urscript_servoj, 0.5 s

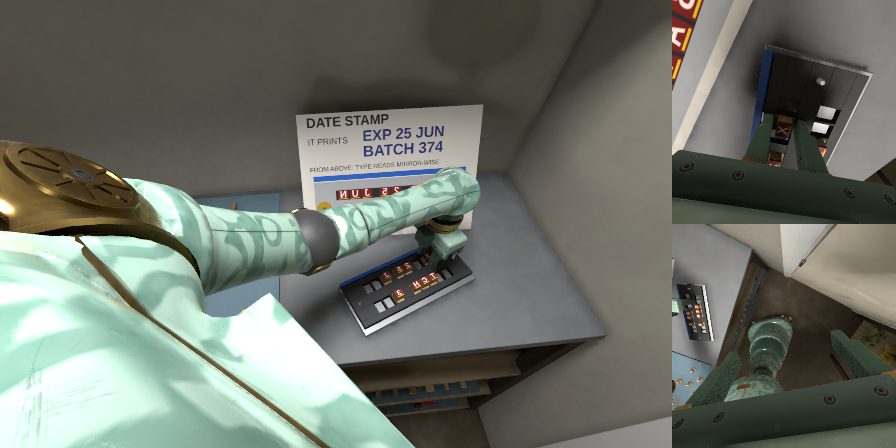R joints 145 40 -123 95 -90 112 -172, 428 -242 533, 2 0 -100, 0 -100 0, 110. L joints 41 10 -29 56 59 -107 35, 524 210 44, -1 0 -100, -29 -96 0, 27. Torso joints 457. Base. Head 46 51. Camera 85 55 669, 44 46 -77, 72 -70 0
servoj([2.5374, 0.7063, -2.1446, 1.6652, -1.5633, 1.9600, -3.0097]) # right
rq_move(0) # right
servoj([0.7106, 0.1789, -0.5063, 0.9813, 1.0290, -1.8658, 0.6063]) # left
rq_move(192) # left
set_torso([0.457])
set_base([0.000, 0.000, 0.0000])
set_head([0.8020, 0.8852])

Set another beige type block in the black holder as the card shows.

servoj([0.5216, 0.3530, -0.3686, 1.3737, 1.2075, -2.1330, 0.7513]) # left
